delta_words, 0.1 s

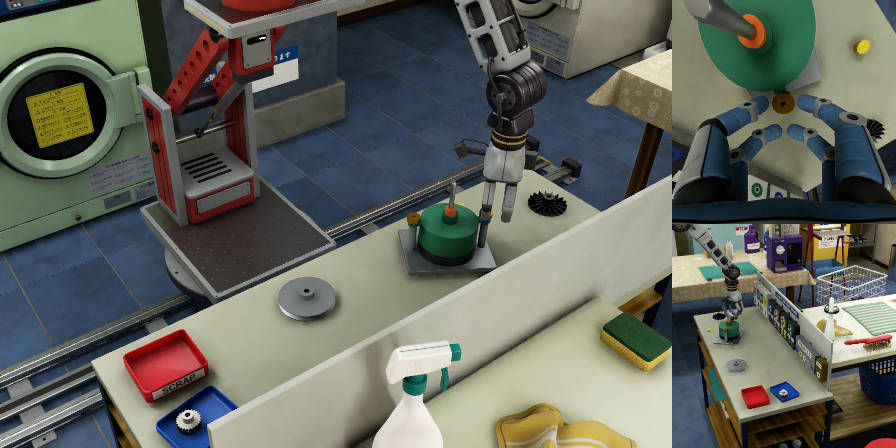R 299 814 1088, 0 100 0, 24 0 97, 30, tips 18 -24 146, 18 23 147, -18 11 143, -18 -10 143. Base. Camera 911, 0 61 79, 100 0 0

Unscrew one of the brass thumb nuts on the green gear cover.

R left 5 near 8 cw 31 close 1t500501500i500500500m500510503r500490503
